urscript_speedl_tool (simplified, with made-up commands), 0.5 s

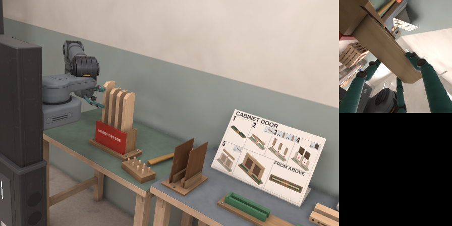R -254 518 1539, 80 -1 -60, 60 0 80, 84. Base. Camera 1503, 4 34 94, 99 -12 0

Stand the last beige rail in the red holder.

speedl(in_tool([0.045, 0.001, -0.001, 0.00, 0.00, 0.00]), a=5)
rq_move(136)
set_base([0.000, 0.000, 0.000])
